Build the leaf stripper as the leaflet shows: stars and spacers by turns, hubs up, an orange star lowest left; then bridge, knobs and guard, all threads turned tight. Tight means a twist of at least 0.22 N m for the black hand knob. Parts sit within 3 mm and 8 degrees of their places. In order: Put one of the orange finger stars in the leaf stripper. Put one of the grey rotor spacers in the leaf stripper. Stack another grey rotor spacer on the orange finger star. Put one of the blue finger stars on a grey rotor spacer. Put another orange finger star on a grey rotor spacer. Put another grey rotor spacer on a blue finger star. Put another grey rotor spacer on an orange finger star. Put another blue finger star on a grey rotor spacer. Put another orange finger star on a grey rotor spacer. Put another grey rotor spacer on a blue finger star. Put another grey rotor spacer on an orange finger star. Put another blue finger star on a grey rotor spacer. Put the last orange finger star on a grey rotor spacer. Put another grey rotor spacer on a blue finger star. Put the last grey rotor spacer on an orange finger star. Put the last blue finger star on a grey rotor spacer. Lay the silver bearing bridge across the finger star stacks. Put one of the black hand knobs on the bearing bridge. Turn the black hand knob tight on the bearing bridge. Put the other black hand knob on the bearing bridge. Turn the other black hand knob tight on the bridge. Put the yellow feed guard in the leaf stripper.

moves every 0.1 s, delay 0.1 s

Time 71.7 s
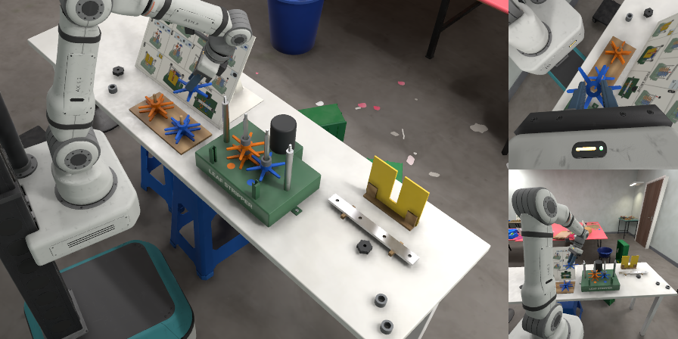C548 R456751556447584514524500597027e411660518

R526480484500541500500
R527482482499541500500
R528484481500541500500
R529486480500541500500
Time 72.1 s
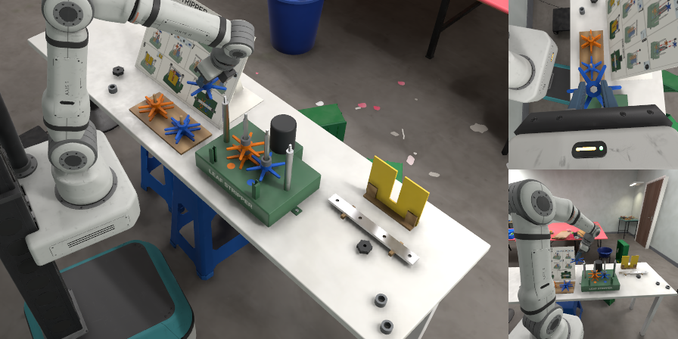C548 R467742549463584540574500567027e405659510

R531489479500541500500
R532491477499541500500
R533493475499541500500
R535495473500541499500
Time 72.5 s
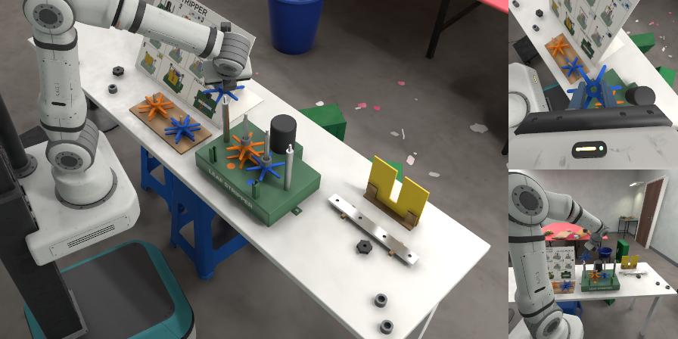C548 R480738540492584554599501514027e399657507

R537499470500541499500
R539504468499541500500
R540511465499540500500
R540516465499537499500
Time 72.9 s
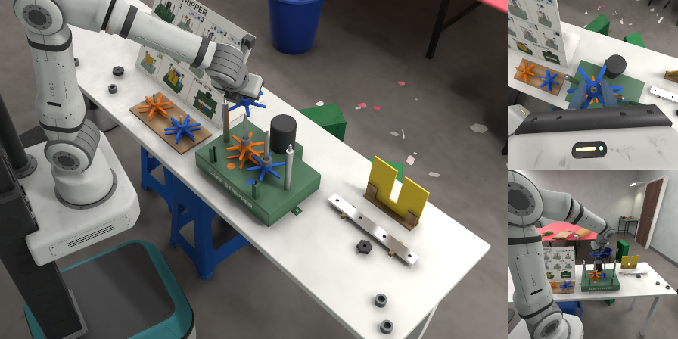C548 R496738528523584549590501457027e395657506

R532518470499528499500
R522516480499518500500
R511510490500509500500
R504504497
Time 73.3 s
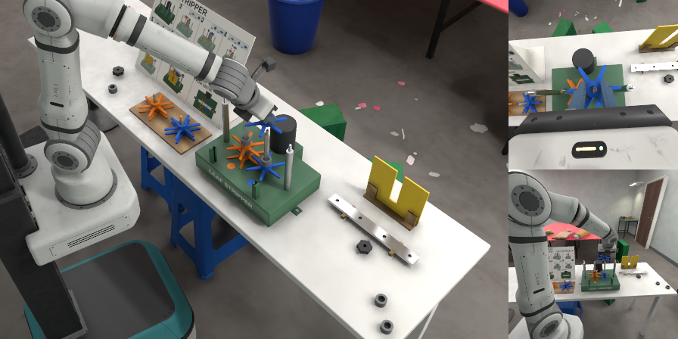C548 R508745517539584538569500428027e400658505

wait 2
R500500500
hold
R500502500
R500505501
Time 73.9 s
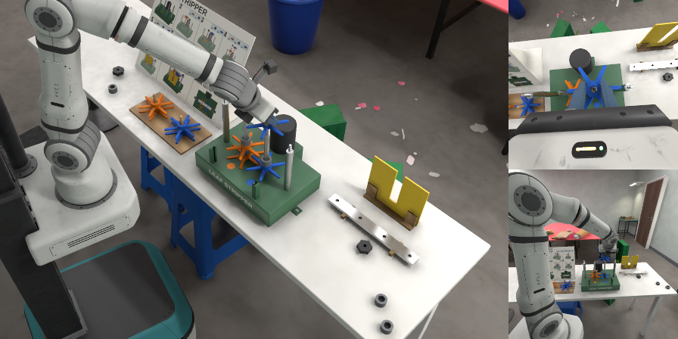C548 R508745517540584538568500427027e401658505

R500509501
R500512500
R500515500
R500518500
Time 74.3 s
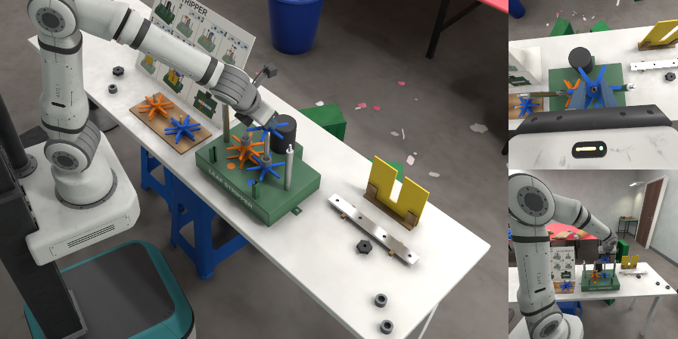C548 R508749517540584538569501427027e403658504

R499522500
R500526499
R500530500
R500534500
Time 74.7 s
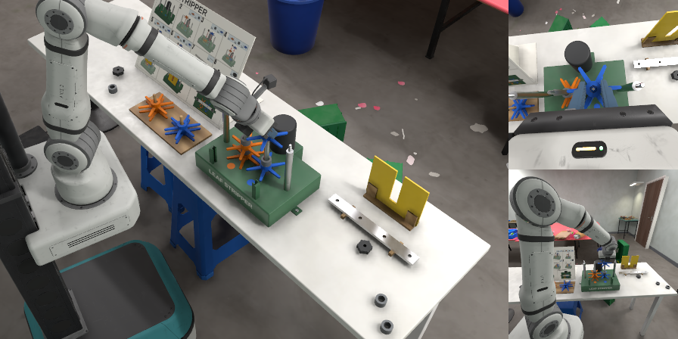C548 R508758517540584538569500427027e407659504

R500534500
R500532499
R499526500
R500517500
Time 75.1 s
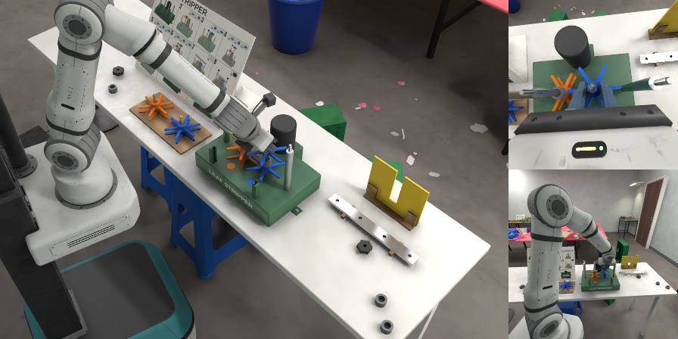C548 R508770517539584538569500427027e416661503

R500508500
hold
hold
hold
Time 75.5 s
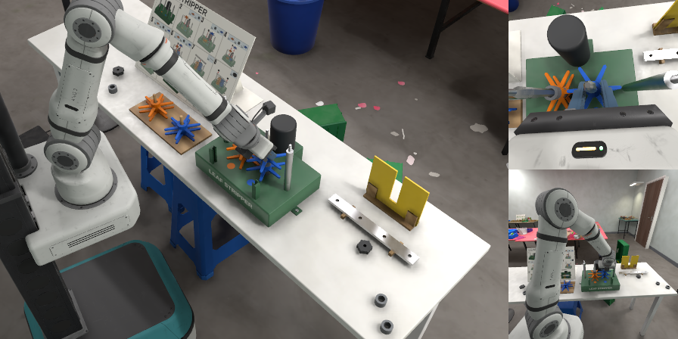C548 R508776517540584538569500427027e419662503

R500500500500500500510
hold
hold
hold
R499496499
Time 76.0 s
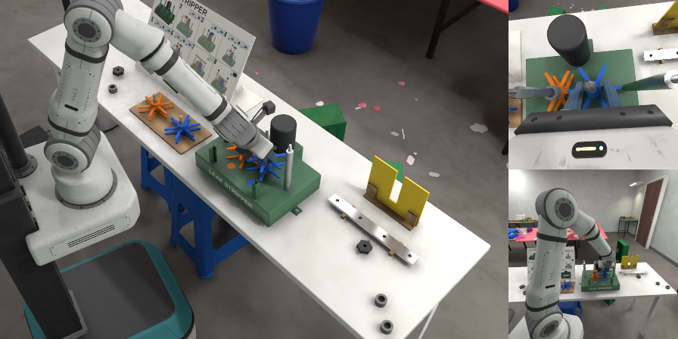C548 R508776517540584538569500427037e419662503

R497489498
R489483494
R476481487500499500500
R460481488500495500500
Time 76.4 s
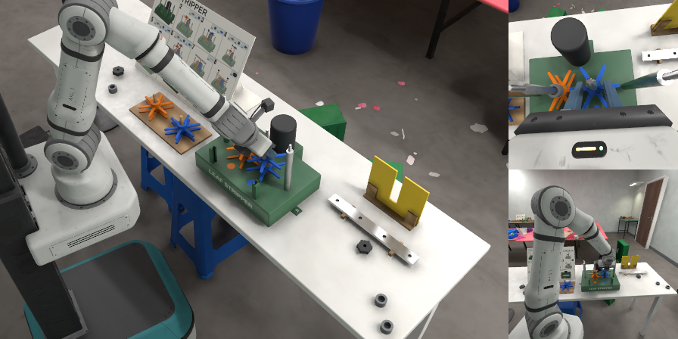C548 R507773516540584538569500427037e415661503

R445482496500490500500
R437486512499483500500
R434492527499475500500
R437498539500468501500
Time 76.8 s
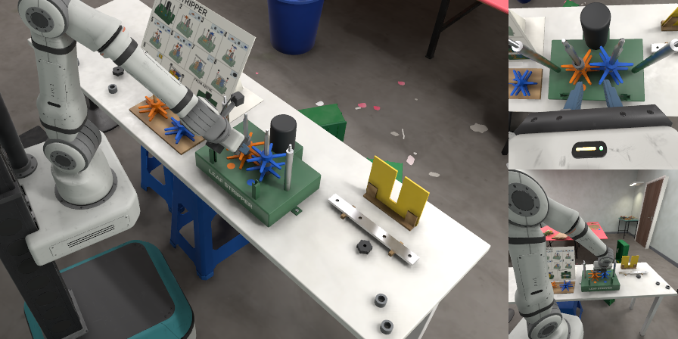C548 R486765514535584542578500437037e396657504

R440503546500463501500
R444507550500459501500
R448510551500457501500
R452512551501456501511
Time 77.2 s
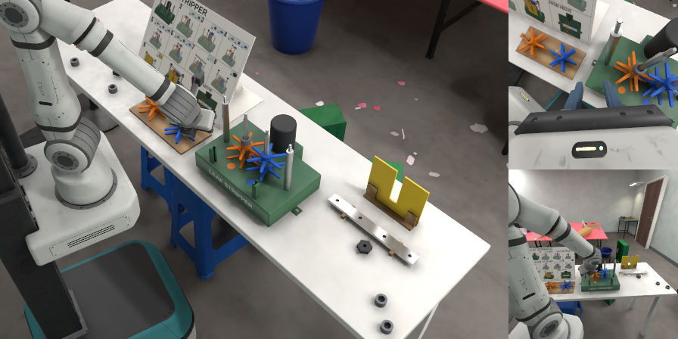C548 R464766529515584552597499474037e384657506

R456513550501456501500
R459515550501456501500
R461517551501456501500
R463519554500457500500
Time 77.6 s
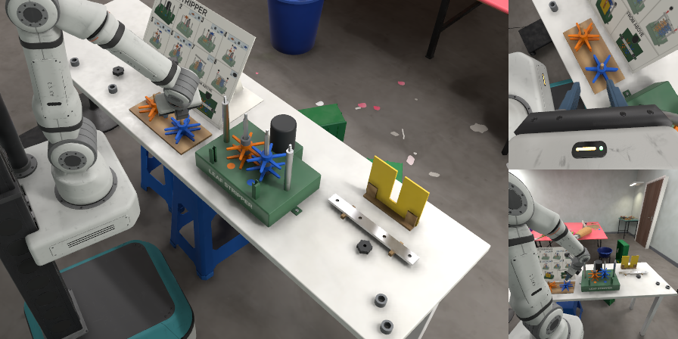C548 R443771552478584549591500541048e392657507

R465522556500459500500
R468524557501462501500
R473526556501467501500
R479524549501475500500
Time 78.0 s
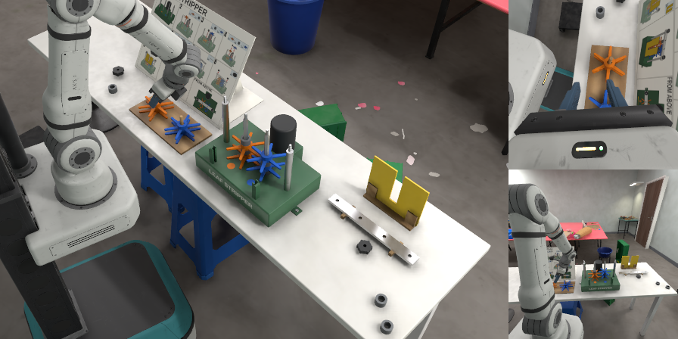C548 R428780574454584528554501584048e407660521

R485519537501483500500
R491512523501491500500
R496506511
R499502503501499500500
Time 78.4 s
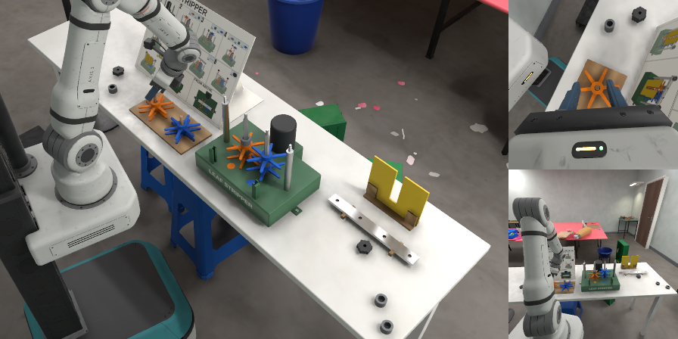C548 R422788589448584515529501596048e414665537

hold
hold
R500508501
R500516501
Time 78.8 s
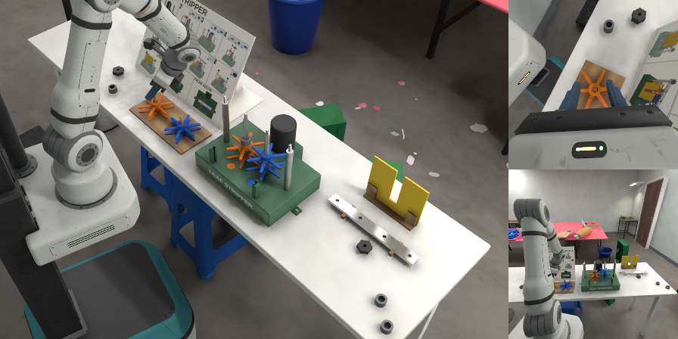C548 R422788590448584515528500596048e414666538

R500520501
R500520500
R500515499
R501509500
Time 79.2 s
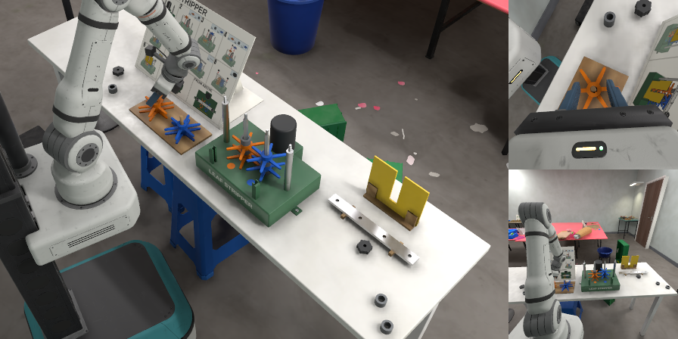C548 R421796590448584515528500596048e418669543

R500504500
hold
R500500500
R500499500500500500471
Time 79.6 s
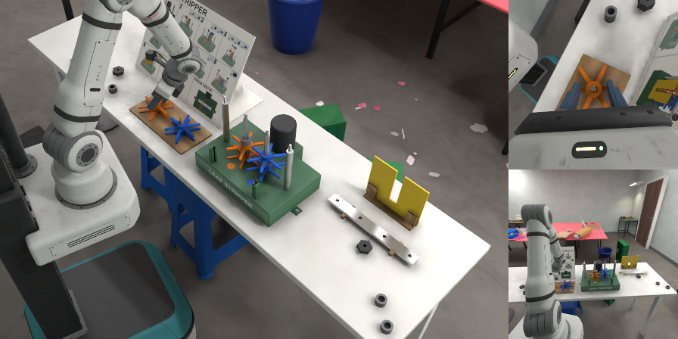C548 R422798590448584516528500596048e419670544

hold
hold
hold
hold
hold
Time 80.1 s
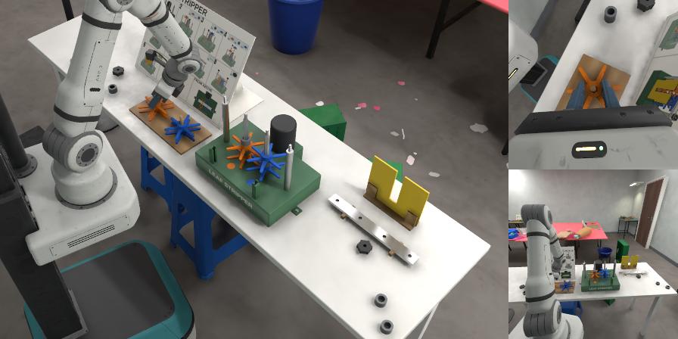C548 R422798590448584516528500596027e419670544

hold
hold
R500490500
R500477500500500500490
R500463500
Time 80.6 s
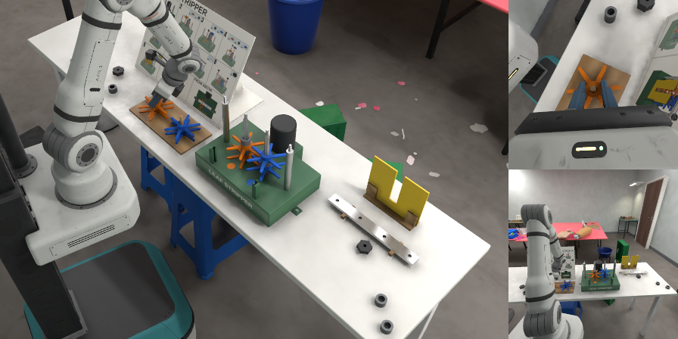C548 R422797590448584515529500596027e419670543

R501455499500502500500
R508450494500508500500
R516449488500515501500
R527452480500525501500
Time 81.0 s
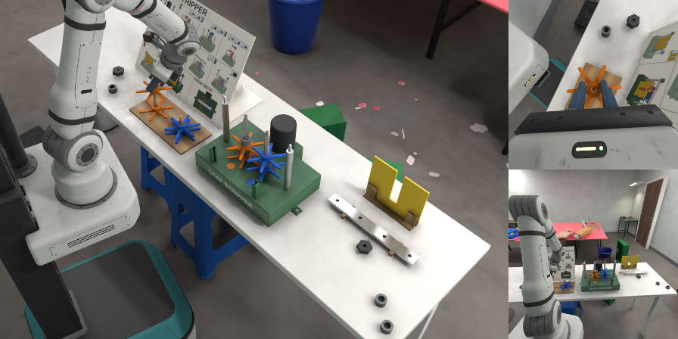C548 R423780589449584518533500594027e409663532

R535456474500532500500
R539461470500537500500
R541466469499539500500
R542472469499540500500
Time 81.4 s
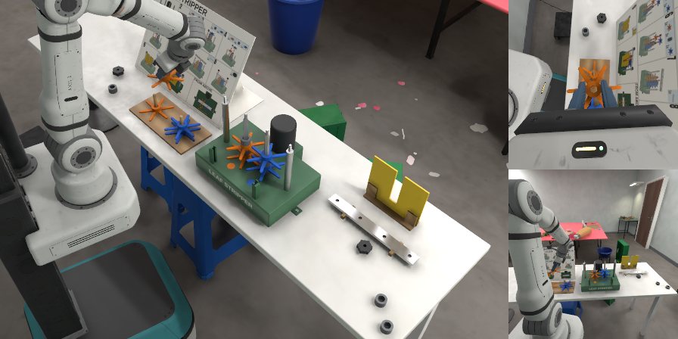C548 R436761579461584538569500573027e398658514

R543476468499540500500
R543479467500539500500
R544482467500540499500
R546485465499540499500
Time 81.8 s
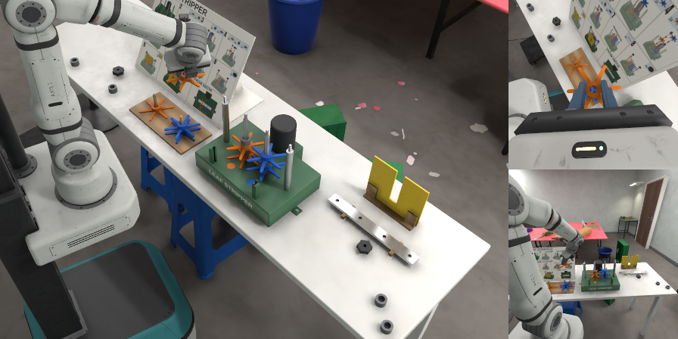C548 R453750566486584553597501524027e386657506

R547486462499540500500
R550489459499540500500
R552493456499539499500
R551498455499536499500
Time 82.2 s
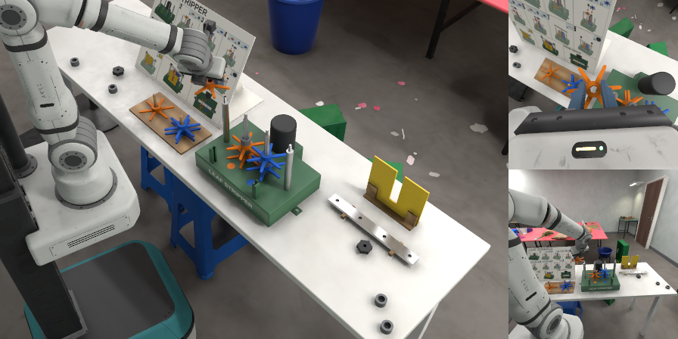C548 R472744551516584552595501469027e380657505

R548502458500531499500
R538506467499522499500
R526506477499514500500
R513505488499507500500
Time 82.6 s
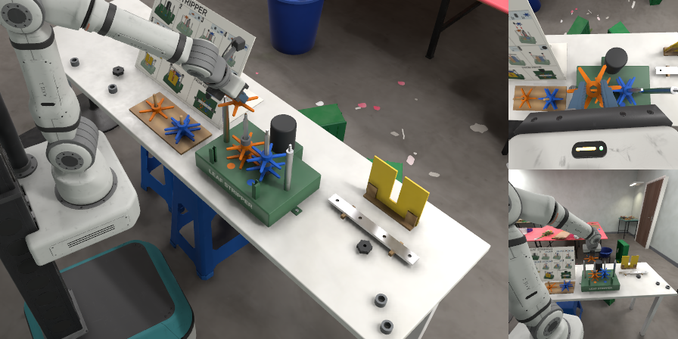C548 R491744535537584540573500432027e385657506

R505502496
hold
hold
hold
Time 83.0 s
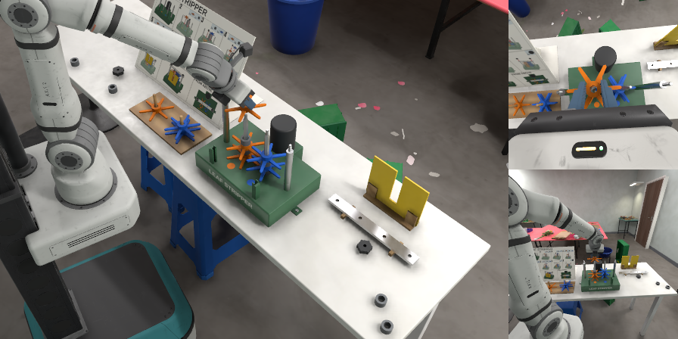C548 R494745532539584537569500427027e387657506

hold
R500504500
R500507499
R500512499
R500514500
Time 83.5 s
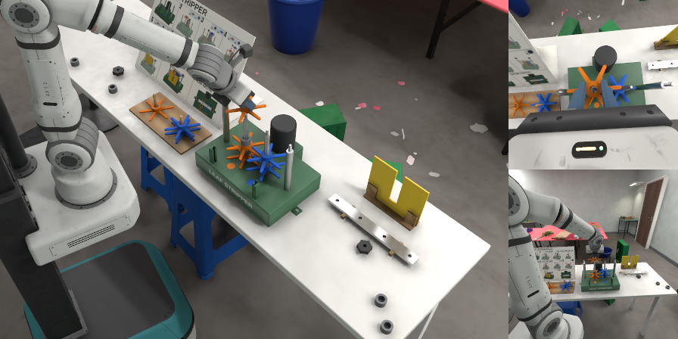C548 R495747532539584537569500427027e388657506

R500517501
R500519500
R499527500
R500534500
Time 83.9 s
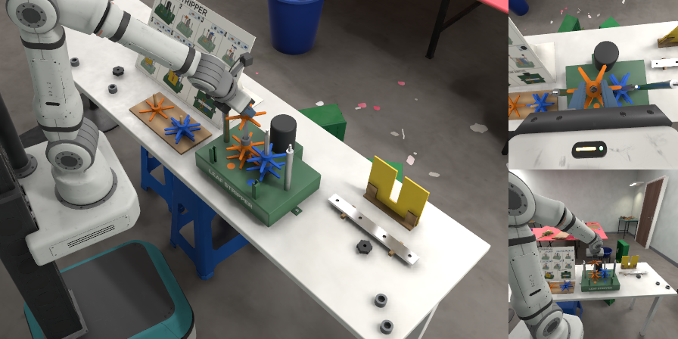C548 R495753532539584537569500427027e392657506

R500538500
R500536500
R500526500
R500514500
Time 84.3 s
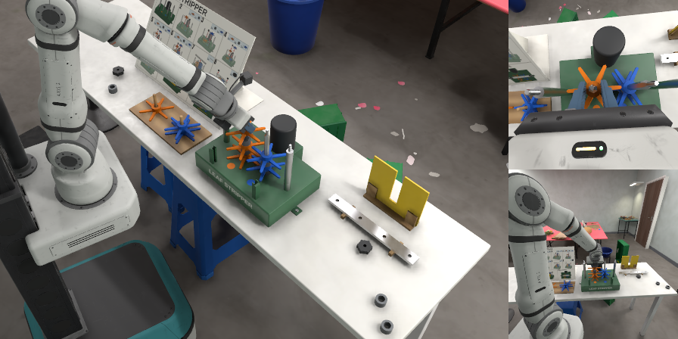C548 R495768532539584537569500427027e401658507

R500505500
hold
hold
R500500500
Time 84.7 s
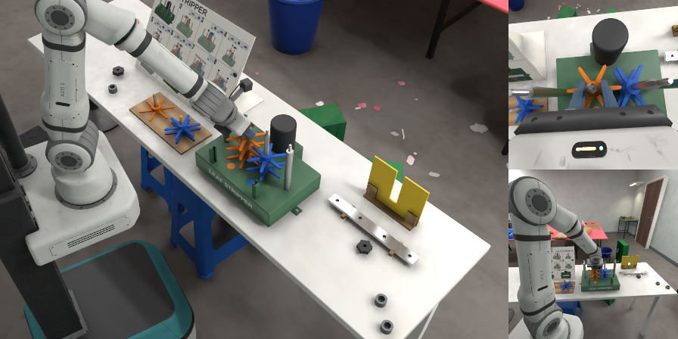C548 R495772532540584537569500427027e404658507

hold
hold
hold
R500500500500500500510
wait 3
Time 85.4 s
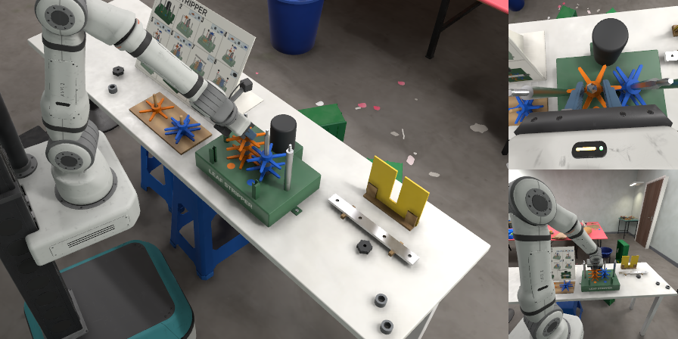C548 R495772532540584537569500427034e404658507

hold
R499494499
R497487496
R490481487500503500500
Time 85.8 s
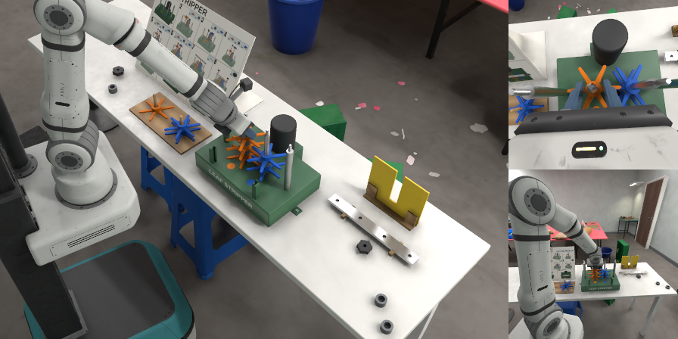C548 R494770531539584537569500427037e404658507

R484479475500506500500
R484480460500510500500
R489483448500514501500
R502491439500517501500
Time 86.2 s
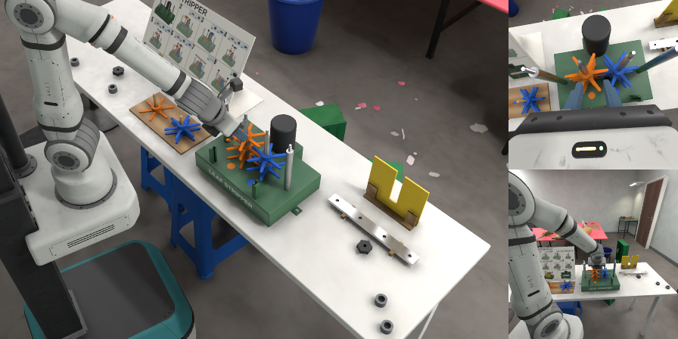C548 R489762519543584533561500421037e391657506

R514500436500518500500
R525509436499517500500
R532514439499515500500
R538517443499512500500
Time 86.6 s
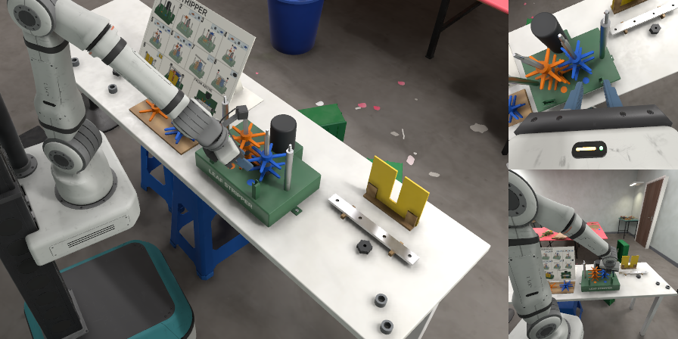C548 R495762494549584522541500409037e394657504

R541520445500511500500
R544522448500509500500
R545523451499507500500
R548524454499506500500
